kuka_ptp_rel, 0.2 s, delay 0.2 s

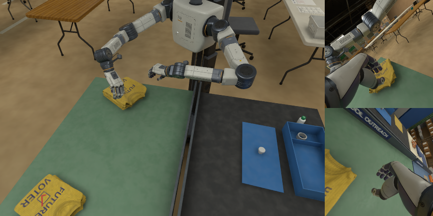R joints 78 3 -67 42 88 -74 -71, 689 22 970, 22 -10 -97, -16 98 -14, 42, tips 15 19 125, 21 76 126, 4 75 126, -13 75 122, -28 79 110. L joints 63 61 -77 121 112 -33 -43, 432 75 991, 7 -42 -91, -15 89 -42, 21, tips 15 -29 124, 21 -65 125, 4 -65 125, -13 -65 122, -28 -67 109. Torso joints 718. Camera 1078 882 1769, -46 -53 -71, -76 66 0

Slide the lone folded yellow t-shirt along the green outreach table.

R: PTP_REL {A1 -0.60, A2 0.91, A3 0.23, A4 0.47, A5 -0.03, A6 0.24, A7 -0.11}
R: GRIP(96.0)
R: SET_thumb({thumb_x 0.0, thumb_y -3.3, thumb_z -0.5})
R: SET_index({index_x 0.0, index_y 1.8, index_z -0.9})
R: SET_middle({middle_x 0.0, middle_y 2.0, middle_z -0.6})
R: SET_ring({ring_x 0.0, ring_y 3.4, ring_z -0.6})
R: SET_little({little_x 0.6, little_y 2.7, little_z -1.4})
L: GRIP(21.2)
